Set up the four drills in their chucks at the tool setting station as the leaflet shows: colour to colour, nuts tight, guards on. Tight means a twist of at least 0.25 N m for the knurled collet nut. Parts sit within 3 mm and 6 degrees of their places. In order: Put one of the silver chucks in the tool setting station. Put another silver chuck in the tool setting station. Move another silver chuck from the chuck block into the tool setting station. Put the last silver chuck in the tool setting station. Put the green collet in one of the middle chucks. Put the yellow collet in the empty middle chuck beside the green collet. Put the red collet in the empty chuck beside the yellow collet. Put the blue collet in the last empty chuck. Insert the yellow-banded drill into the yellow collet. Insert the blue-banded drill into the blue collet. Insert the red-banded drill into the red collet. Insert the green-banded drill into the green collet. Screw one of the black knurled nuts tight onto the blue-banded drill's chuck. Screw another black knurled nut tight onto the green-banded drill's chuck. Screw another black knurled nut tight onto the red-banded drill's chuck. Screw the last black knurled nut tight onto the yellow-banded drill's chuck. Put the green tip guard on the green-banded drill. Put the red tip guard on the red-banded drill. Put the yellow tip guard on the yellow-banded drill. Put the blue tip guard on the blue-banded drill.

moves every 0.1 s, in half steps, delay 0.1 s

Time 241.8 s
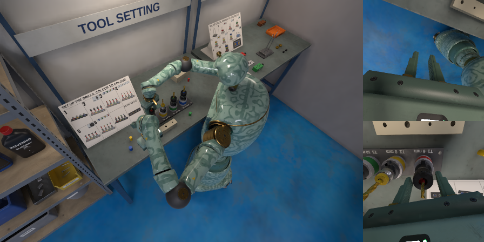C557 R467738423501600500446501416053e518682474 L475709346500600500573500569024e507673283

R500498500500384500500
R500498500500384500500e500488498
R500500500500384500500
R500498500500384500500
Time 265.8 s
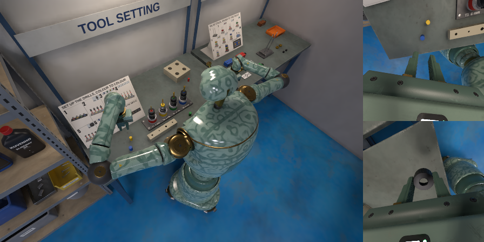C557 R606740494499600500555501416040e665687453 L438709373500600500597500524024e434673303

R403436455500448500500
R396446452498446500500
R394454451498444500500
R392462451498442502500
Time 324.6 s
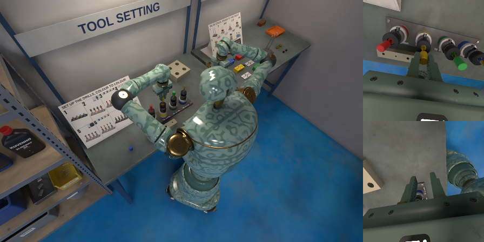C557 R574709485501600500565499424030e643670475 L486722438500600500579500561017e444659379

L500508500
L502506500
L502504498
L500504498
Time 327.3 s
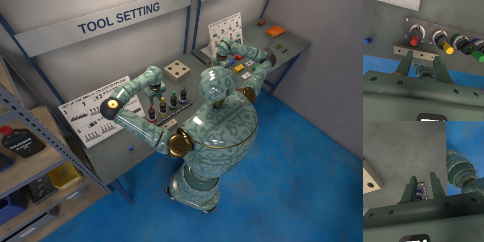C557 R574709485500600500565499424030e643670475 L474715422500600500579500561046e435655360

L430514400
L432520400
L433530402
L433538404
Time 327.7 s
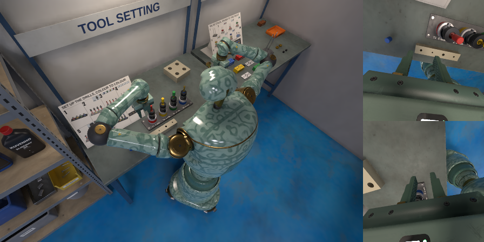C557 R574709485500600500565499424030e644670475 L459717400500600501579499561046e429662334

L438550409
L443564414
L450580425
L459592439
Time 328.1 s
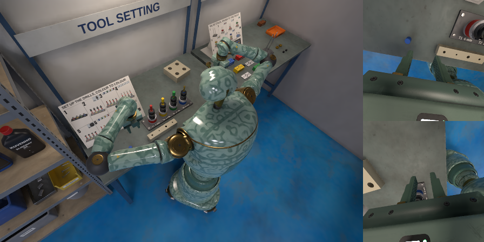C557 R574709484500600500565499424030e644670475 L445728381500600501579499561046e431675309

L471598457
L482594473
L493574485
L498548492
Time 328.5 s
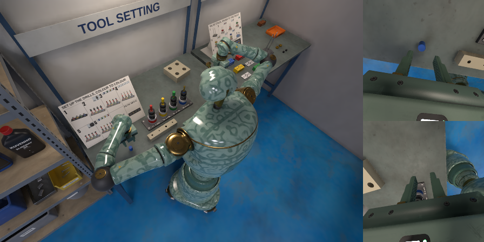C557 R574709484500600500565499424030e644670475 L438749371500600500579500561046e435683300

L499524496
hold
hold
hold
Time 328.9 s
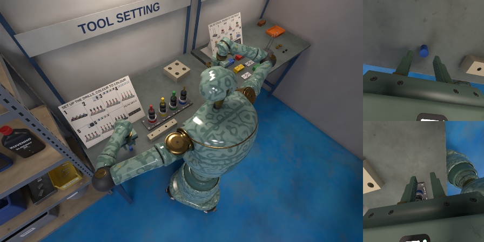C557 R574709484501600500565499424030e643670475 L438755370500600500579500561046e435684300

L500516502
L501532504
L500536502
L500532500
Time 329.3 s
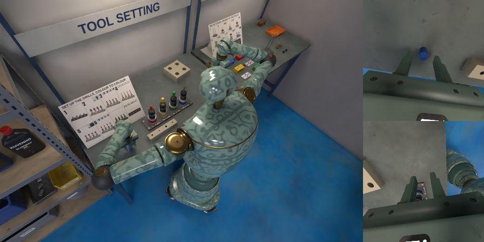C557 R574709484501600500565499424030e643670475 L438760371500600500579500561046e434685301

L500520498
L502506498502500500460
L500500500500500500460
L500500500500500500472
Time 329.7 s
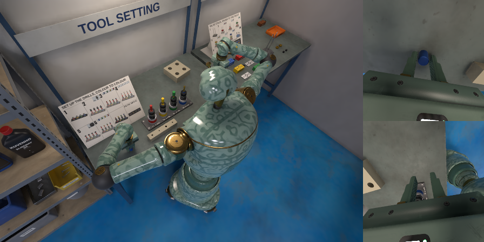C557 R574709484501600500565499424030e643670475 L438764371500600500579500561022e434686302

hold
hold
hold
L500480500
L502458502
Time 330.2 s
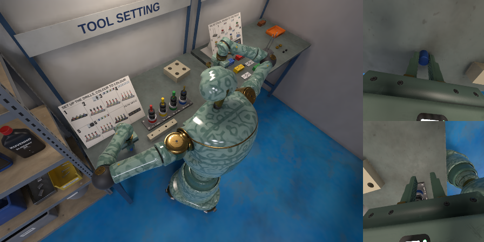C557 R574709484501600500565499424030e643670475 L438764371500600500579500561021e434686302

L507432507
L513410514
L524398528
L538396543e479462545
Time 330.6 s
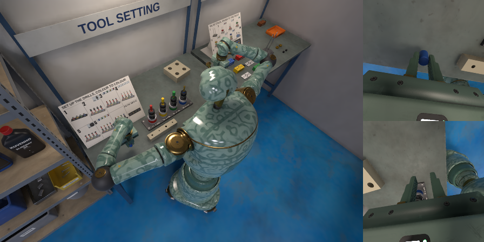C557 R574709484501600500565499424030e643670475 L439749372500600501579500561021e435683300

L549406557e473450569
L557416568e477442588
L567428576e483434604
L572438581e490436610
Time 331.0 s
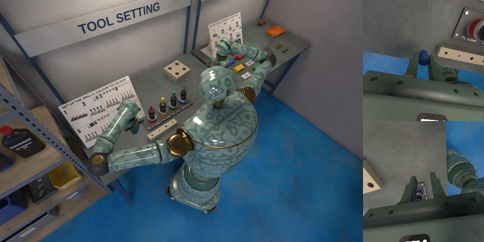C557 R574709484501600500565499424030e643670475 L449729384499600500579501561021e430673314

L575448587e502438616
L578456590502500500500e512442618
L580466590
L580470592
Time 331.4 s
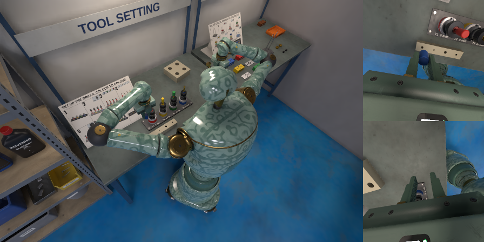C557 R574709484501600500565499424030e643670475 L465717402499600499579501561021e430659340

L581476594
L583480593
L585484593
L583488595
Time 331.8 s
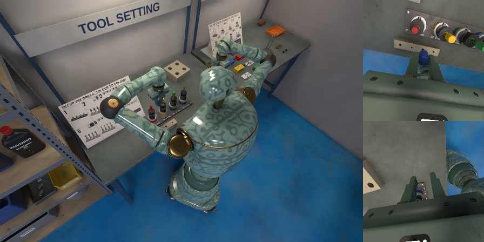C557 R574709485501600500565499424030e643670475 L483712422499600499579501561021e439650365

L583492595
L583494593e578506592
L583496593e583514587
L583498593
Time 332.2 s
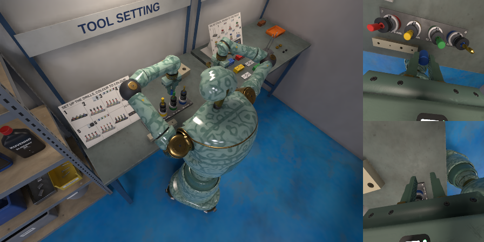C557 R574709485501600500565499424030e643670475 L501709443500600499579501561021e456649387

L578504588
L569510578
L548516553
L527520531e532528524
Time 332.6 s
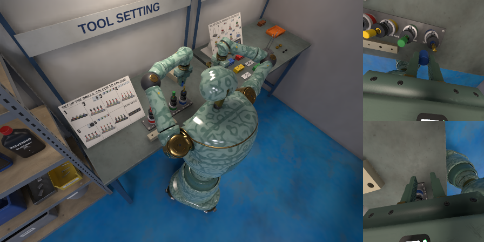C557 R574709485501600500565499424030e643670475 L517710462500600499579501561021e476653403

L511514514e511522512
hold
hold
hold
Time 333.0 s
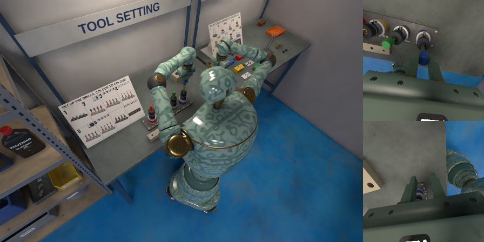C557 R574709485501600500565499424030e643670475 L521713466500600500579500561021e480657406

L502500498
L502504498
L501508496500500502500
L501508496
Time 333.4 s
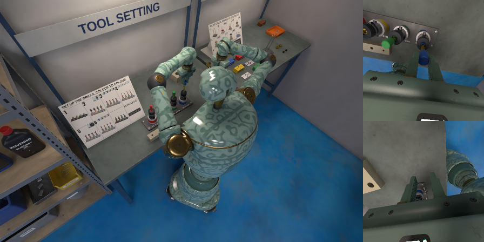C557 R574709485500600500565499424030e643670475 L521713466500600500579500561021e480657406

L499504496
L500502498
L500504500
L500504500
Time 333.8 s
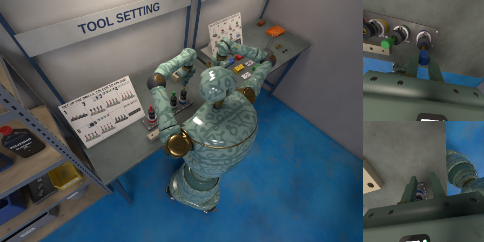C557 R574709485501600500565499424030e643670475 L521715465499600500579501561021e480657406

L500504498
hold
L500502498
L500506500
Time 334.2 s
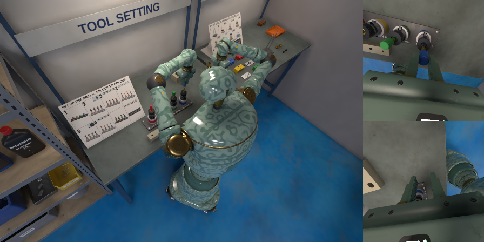C557 R574709485501600500565499424030e643670475 L521716465499600500579501561021e480658406

L500510500
L502510498
L502510498
L500510500
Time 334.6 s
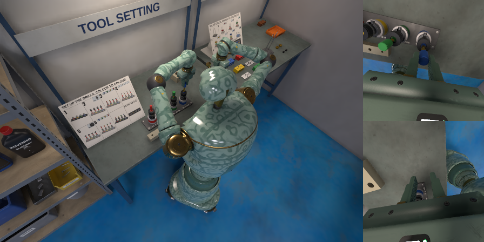C557 R574709485501600500565499424030e643670475 L521718465499600500579501561021e479659406

L500510500
L500510498
L500510498
L500508500
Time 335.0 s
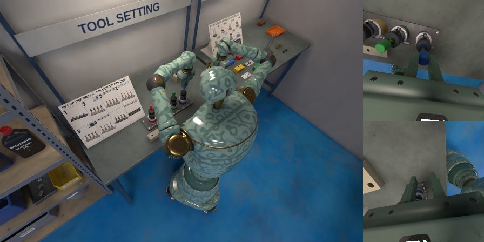C557 R574709485501600500565499424030e643670475 L521720465499600500579501561021e479660407

L500506500
L500504500
L500504498
hold
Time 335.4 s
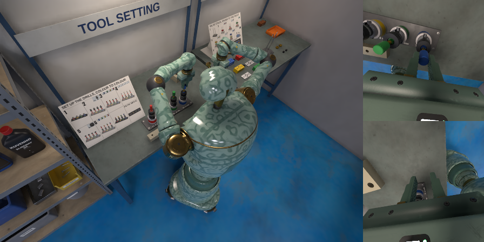C557 R574709485501600500565499424030e643670475 L521722466499600500579501561021e479661407

L500502500
L502504500
L502504498
L500504498
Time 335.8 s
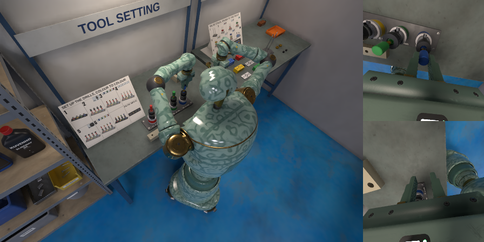C557 R574709485501600500565499424030e643670475 L521723466499600500579501561021e479662407

hold
L500500500
hold
hold
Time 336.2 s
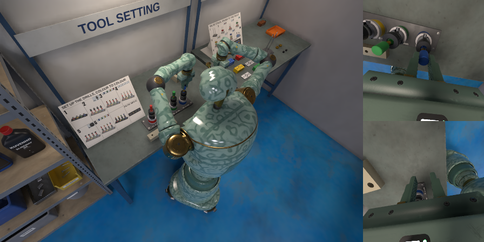C557 R574709485501600500565499424030e643670475 L521723466499600500579500561021e479662407

hold
hold
hold
L502500500500500500515
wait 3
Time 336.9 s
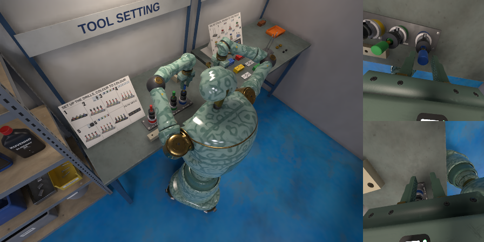C557 R574709485501600500565499424030e643670475 L521723466499600500579501561036e479662407

hold
hold
L500476498
L495454495
L474454471500502500500
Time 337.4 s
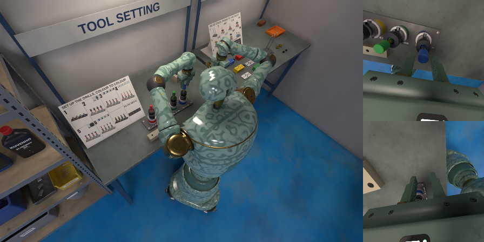C557 R574709485501600500565499424030e643670475 L521719465499600500579501561036e479661407

L449464443500506500500
L431474422500510498500
L420482410500512498500
L417488405498512500500
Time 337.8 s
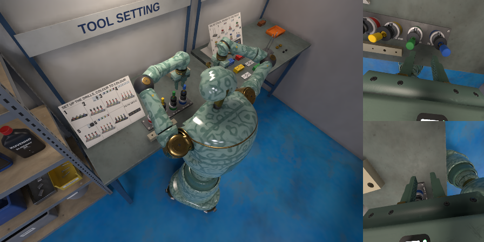C557 R574709485500600500565499424030e643670475 L509712452500600501582499557036e466654398

L417492403498512500500
L417494403498514500500
L417496403496514501500
L415496403496514501500e434516399
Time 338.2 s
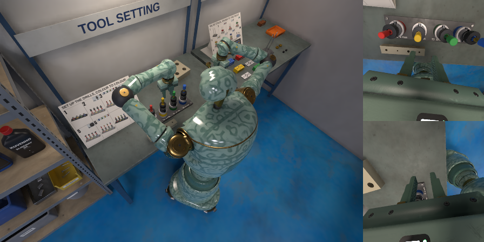C557 R574709485500600500565499424030e643670475 L491710432500600502588499548036e446652378

L417496403496514501500e438524390
L417498403498514500500
L415498403498514500500
L415498403496514501500
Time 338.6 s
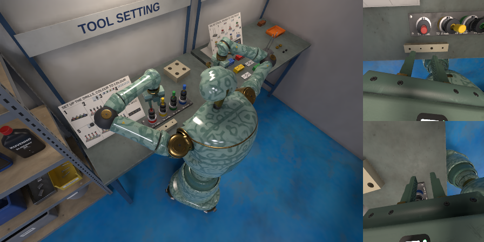C557 R574709485500600500565499424030e643670475 L472710411500600502592499539036e433657353

L417500405496514501500
L417500405498514500500
L417500405498512500500
L422500410496510501500
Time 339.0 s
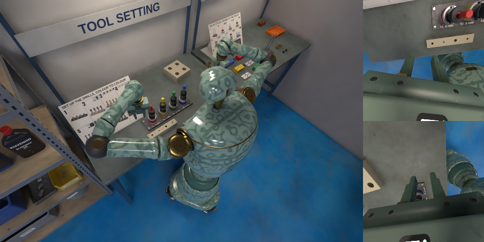C557 R574709485500600500565499424030e643670475 L454709391500600502596499529036e429665325

L430500419496510501500
L447500440
L465500458498504500500
L481500479
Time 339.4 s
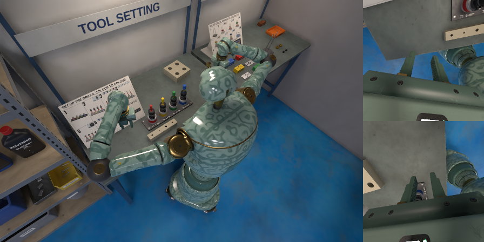C557 R574709484500600500565499424030e643670475 L440709375501600501597499523036e433673306

L494500493
hold
hold
hold
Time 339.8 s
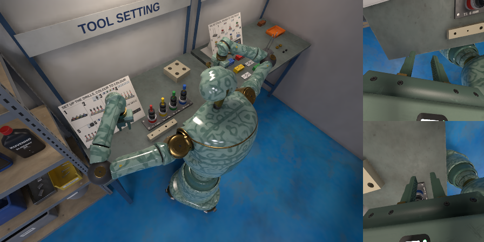C557 R574709485501600500565499424030e643670475 L439709374500600500597499523036e434674303

hold
hold
hold
hold
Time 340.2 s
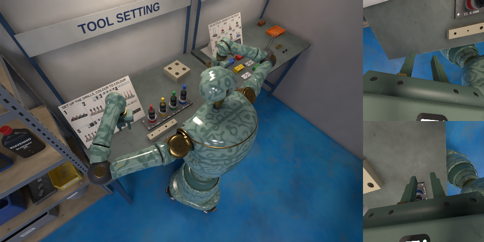C557 R574709484501600500565499424030e643670475 L439709374500600500597500523036e434674304

hold
hold
hold
hold
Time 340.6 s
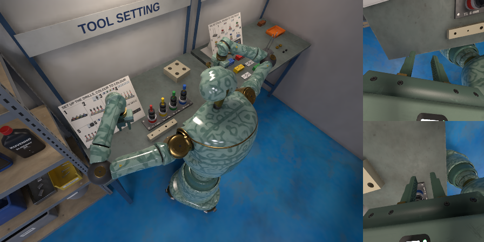C557 R574709484501600500565499424030e643670475 L439709374500600500597500523036e434674304

done
